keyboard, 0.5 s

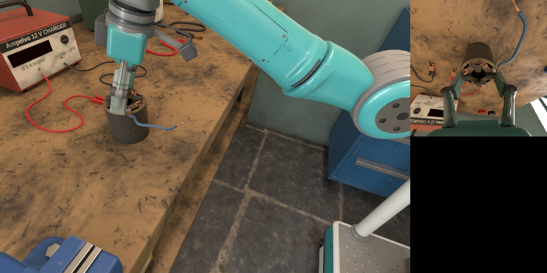R -133 251 361, -25 97 -1, 5 0 -100, 65. Camera 1221, 5 69 72, 100 -8 0

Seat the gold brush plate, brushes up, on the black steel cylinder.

> d1 r9 z30
